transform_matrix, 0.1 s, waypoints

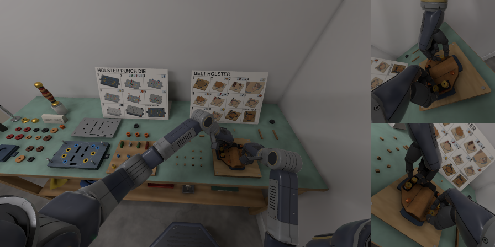R 433 -257 47, -1 0 -100, 100 8 -1, 5, tips 17 33 124, 16 63 124, 7 43 69, -10 41 62, -21 40 56. L 486 -153 51, 0 0 -100, -19 98 0, 5, tips 13 -33 123, 16 -64 124, 6 -43 70, -10 -40 62, -21 -39 56. Base. Head 3 48. Camera 111 5 641, 67 3 -74, 5 -100 0
right matrix: -0.084 0.996 -0.007 0.433 0.996 0.084 -0.005 -0.257 -0.004 -0.008 -1.000 0.047; gripper: 0.005; thumb: 0.017 0.033 0.124; index: 0.016 0.063 0.124; middle: 0.007 0.043 0.069; ring: -0.010 0.041 0.062; little: -0.021 0.040 0.056
left matrix: -0.983 -0.185 -0.003 0.486 -0.185 0.983 0.003 -0.153 0.002 0.004 -1.000 0.051; gripper: 0.005; thumb: 0.013 -0.033 0.123; index: 0.016 -0.064 0.124; middle: 0.006 -0.043 0.070; ring: -0.010 -0.040 0.062; little: -0.021 -0.039 0.056
base: 0.000 0.000 0.000
head: 0.052 0.838

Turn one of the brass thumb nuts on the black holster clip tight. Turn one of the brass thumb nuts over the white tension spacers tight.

right matrix: -0.490 0.872 0.000 0.433 0.872 0.490 0.002 -0.259 0.002 0.001 -1.000 0.047; gripper: 0.000; thumb: 0.016 0.043 0.121; index: 0.017 0.055 0.122; middle: 0.007 0.044 0.071; ring: -0.010 0.041 0.063; little: -0.021 0.039 0.057
left matrix: -0.827 -0.562 -0.005 0.487 -0.562 0.827 0.002 -0.155 0.003 0.004 -1.000 0.050; gripper: 0.000; thumb: 0.016 -0.042 0.121; index: 0.016 -0.056 0.122; middle: 0.006 -0.044 0.071; ring: -0.010 -0.040 0.063; little: -0.021 -0.039 0.057
base: 0.000 0.001 0.001
head: 0.054 0.838
